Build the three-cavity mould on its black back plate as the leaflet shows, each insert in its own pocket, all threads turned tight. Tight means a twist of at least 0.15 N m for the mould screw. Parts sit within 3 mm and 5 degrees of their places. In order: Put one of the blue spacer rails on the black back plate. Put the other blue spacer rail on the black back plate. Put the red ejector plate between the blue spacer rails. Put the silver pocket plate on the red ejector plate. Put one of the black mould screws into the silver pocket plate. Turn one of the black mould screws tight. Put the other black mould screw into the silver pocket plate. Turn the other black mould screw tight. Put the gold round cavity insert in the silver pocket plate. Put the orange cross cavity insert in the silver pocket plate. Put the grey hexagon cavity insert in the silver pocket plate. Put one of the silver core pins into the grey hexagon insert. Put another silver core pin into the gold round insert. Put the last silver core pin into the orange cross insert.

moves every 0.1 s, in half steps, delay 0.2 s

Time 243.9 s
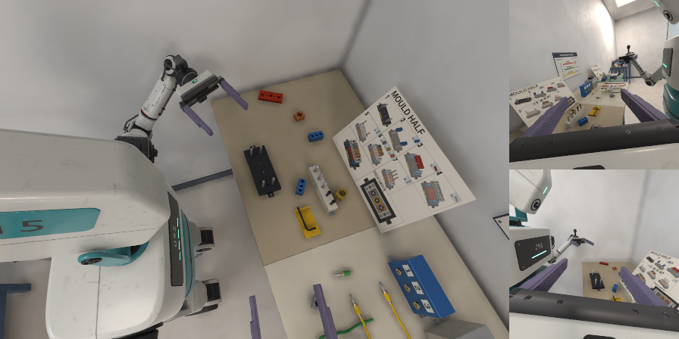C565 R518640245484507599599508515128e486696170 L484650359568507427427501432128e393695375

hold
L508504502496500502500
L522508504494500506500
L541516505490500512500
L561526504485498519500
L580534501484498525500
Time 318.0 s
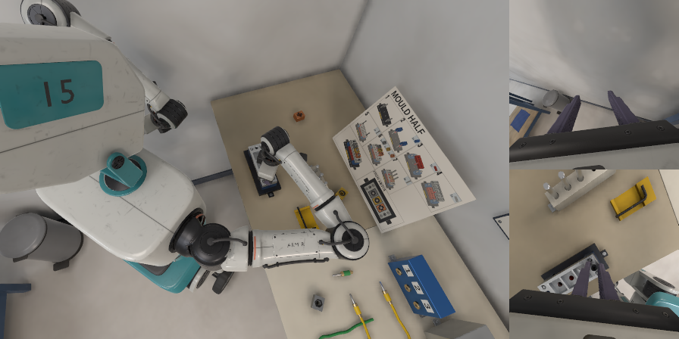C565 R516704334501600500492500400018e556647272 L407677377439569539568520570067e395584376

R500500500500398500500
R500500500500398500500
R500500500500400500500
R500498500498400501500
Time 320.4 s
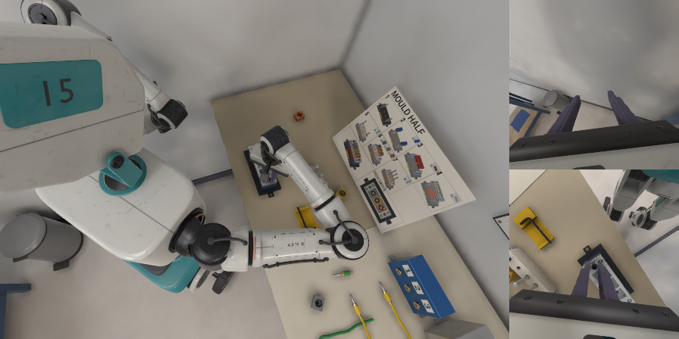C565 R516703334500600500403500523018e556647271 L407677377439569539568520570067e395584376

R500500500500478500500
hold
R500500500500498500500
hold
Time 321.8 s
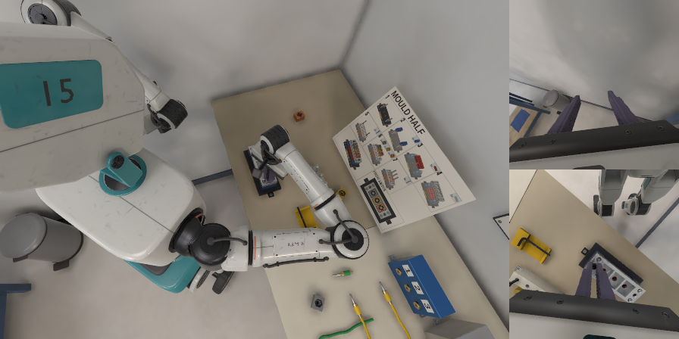C565 R516703334500600500440500580010e556647272 L407677377439569539568520570067e395584376

R500500500500602500500
R500500500501600502500
R500500500503600501500e500494496
R500500500502600499500
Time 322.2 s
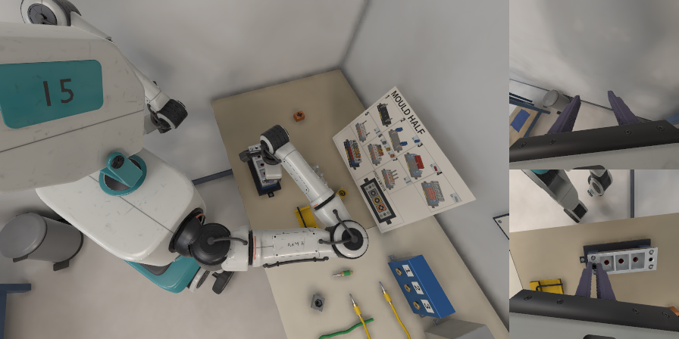C565 R516703334500600500522500598010e556647272 L407677377439569539568520570067e395584376

R501500502500600500500
R501500502502600499500
R501500502502602499500
R501500502502602499500e500494500
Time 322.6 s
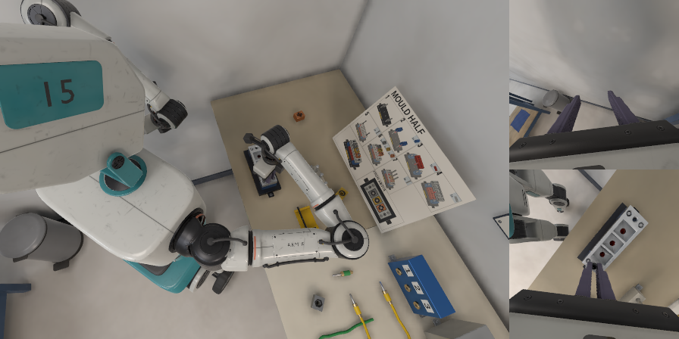C565 R516703334501600500584500555010e556647272 L407677377439569539568520570067e395584376

R501500502502600499500
R501500502502600499500
R501500502502602499500
R501500502502602499500
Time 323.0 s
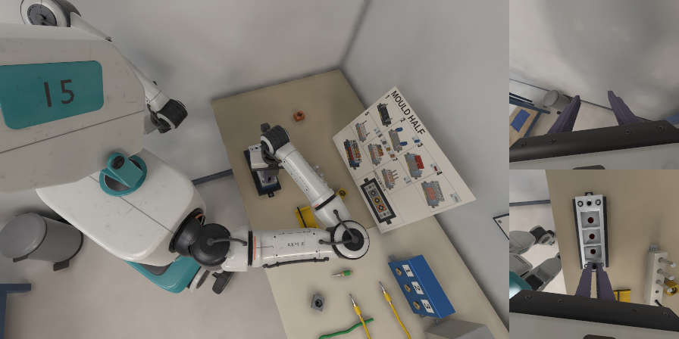C565 R516703334500600500598499481010e556646272 L407677377439569539568520570067e395584376

R501500502502600499500
R501500502502600499500e501494497
R501500502502600499500
R501500502502600499500
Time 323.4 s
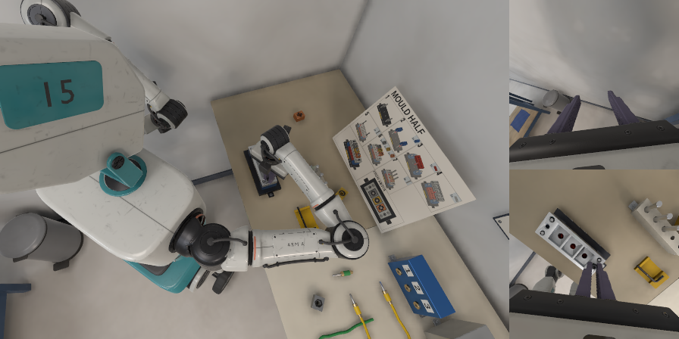C565 R516703334500600500557500418010e556646272 L407677377439569539568520570067e395584376

R501500502502602499500
R501500502502602499500
R503500501500596500500
R503500501500580500500e500494500
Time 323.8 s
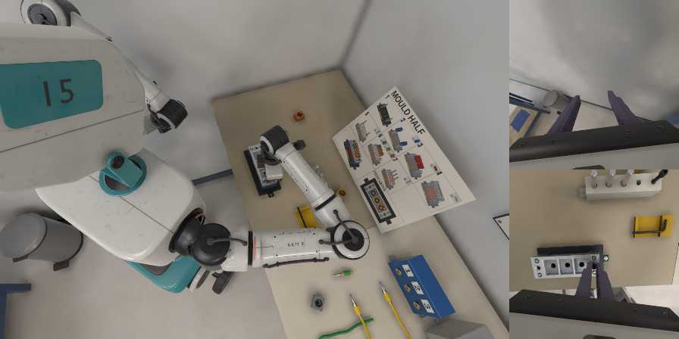C565 R516703334501600500493500400010e556646272 L407677377439569539568520570067e395584376

R503500501502560499510
R503500501502538499508
R503500501500522500500
hold
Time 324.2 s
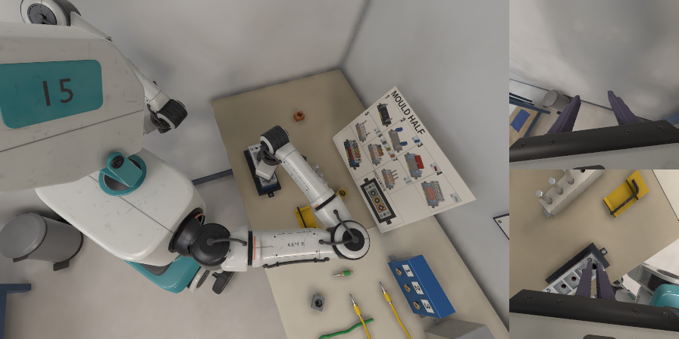C565 R516703334500600500448500414010e556646271 L406677377439569539568520570067e395584376

hold
hold
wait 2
R500500500500458500500
R499500498499416498500
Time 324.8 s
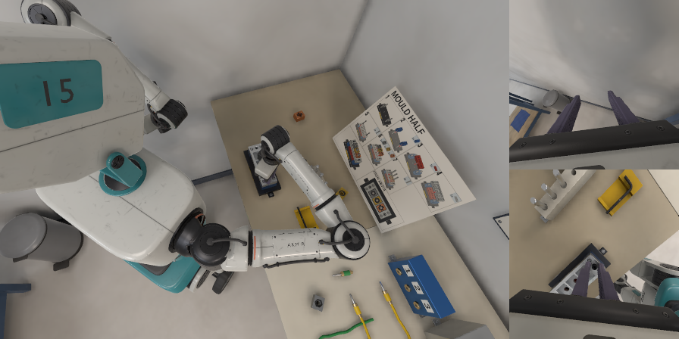C565 R516703334500600500445500417018e556646271 L407677377439569539568520570067e395584376

R499500498499400498500
R498502501498398501500
R500502500498400501500e499496503
R500500500500400500500
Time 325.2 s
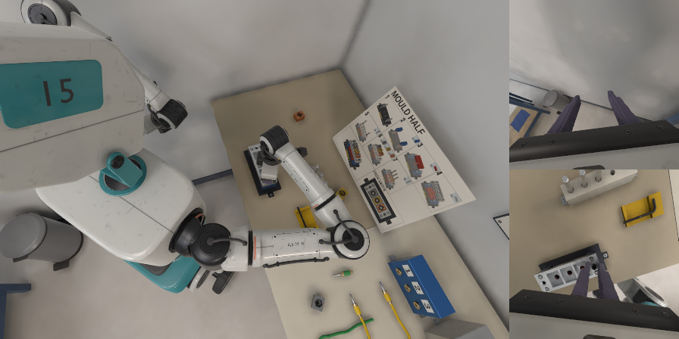C565 R516703334501600500502500400018e556647272 L407677377439569539568520570067e395584376

R500498500500400500500
R500500500500400500500
R500500500500400500500
R500500500500398500500
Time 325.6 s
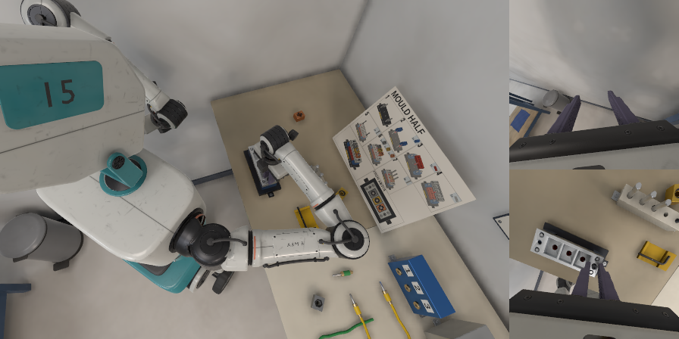C565 R516703334501600500577499437018e556646272 L407677377439569539568520570067e395584376

R500500500500398500500e498496501
R500500500498400501500
R500500500498400501500
R500502500500400500500
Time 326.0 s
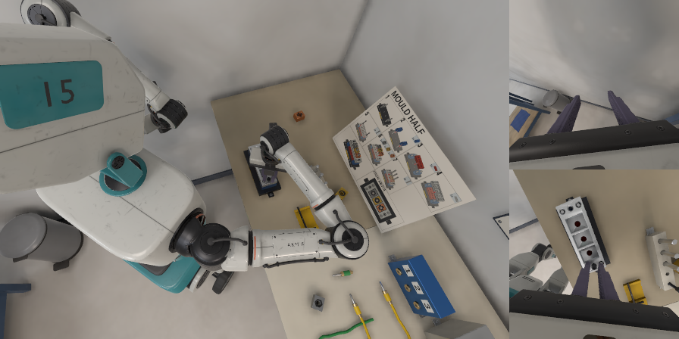C565 R516703334501600500600499499018e556646272 L407677377439569539568520570067e396583376

R500500500500400500500
R500500500500400500500
R500500500500400500500e501496497
R500500500499400498500
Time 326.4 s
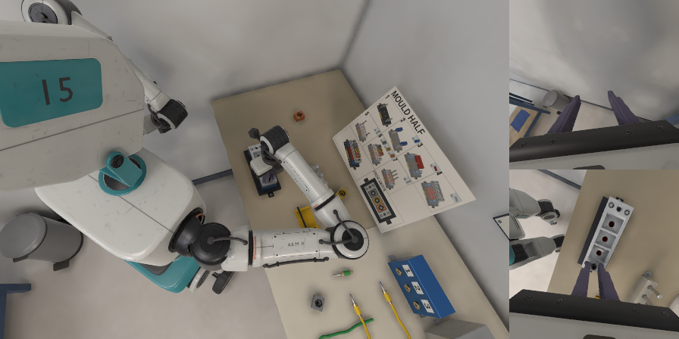C565 R516703334501600500566500576018e556647272 L407677377439569539568520570067e396584376

R500500500499398498500
R500500500498398501500
R500500500498400501500
R500500500500400500500
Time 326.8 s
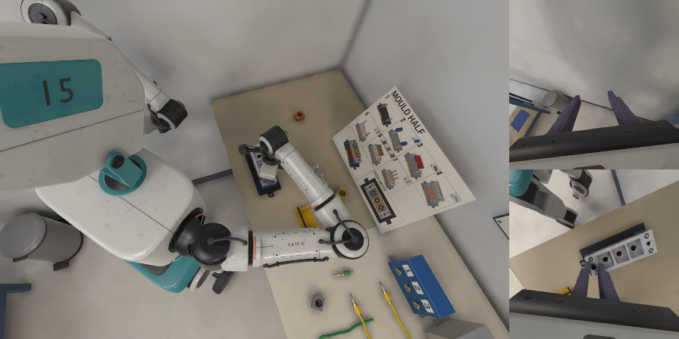C565 R516703334501600500494500600018e556647272 L407677377439569539568520570067e395584376

R500500500500400500500e501496497
R500500500499400498500
R500500500499400498500
R500500500498402501500
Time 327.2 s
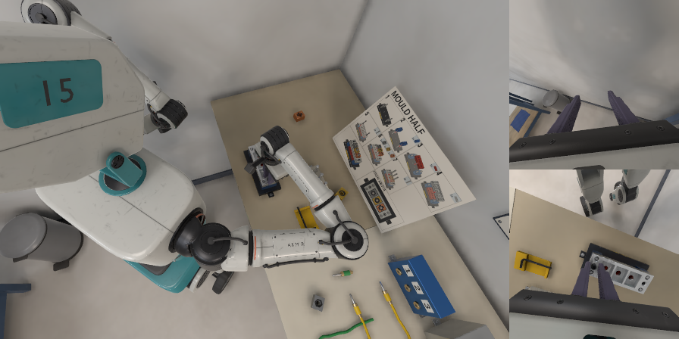C565 R516704334501600500427500568018e556647272 L407677377439569539568520570067e395584376

R499500498498420501500
R499500498500440500482
R500500500500462500500
R501500502500480500500
